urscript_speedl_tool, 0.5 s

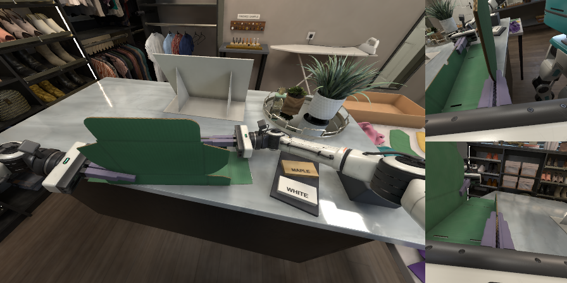R -33 377 385, -100 3 1, 1 1 100, 3. L -235 370 233, 93 37 2, 0 8 -100, 3. Base. Head 0 45. Camera 432, 0 70 71, 100 0 0

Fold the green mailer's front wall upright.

speedl(in_tool([-0.002, 0.000, 0.000, 0.01, 0.00, -0.01]), a=5) # right
rq_move(196) # right
speedl(in_tool([0.000, 0.000, 0.000, 0.01, 0.00, 0.00]), a=5) # left
rq_move(255) # left
set_base([0.000, 0.000, 0.000])
set_head([0.00, 0.00])
